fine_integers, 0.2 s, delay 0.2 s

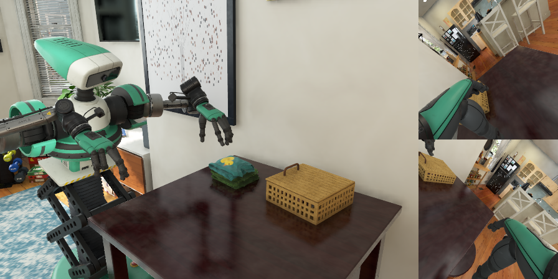R 470 -152 967, 17 2 -98, 97 17 17, 96, tips 15 -13 123, 23 104 125, 7 106 126, -10 40 66, -21 39 59. L 538 224 979, 14 -1 -99, -98 11 -14, 96, tips 15 12 123, 21 -102 125, 4 -106 126, -13 -107 122, -27 -101 104. Camera 1264 -603 1352, -63 71 -32, 75 66 -3
47008,-15203,96737,19391,23142,1956,9600,1471,-1263,12274,2345,10428,12481,670,10578,12563,-956,4045,6603,-2149,3894,5933,53813,22440,97900,-20222,22703,-1596,9600,1464,1245,12283,2111,-10199,12541,398,-10615,12553,-1263,-10704,12201,-2725,-10110,10396

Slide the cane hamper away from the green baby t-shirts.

47038,-15215,96713,19394,23145,1958,9600,1475,-1273,12324,2350,10613,12477,664,10600,12560,-958,4047,6606,-2129,3936,5868,50368,18363,98051,-20368,22593,-1552,9600,1468,1251,12281,2127,-10600,12382,404,-10635,12550,-1252,-10623,12201,-2808,-10432,10183
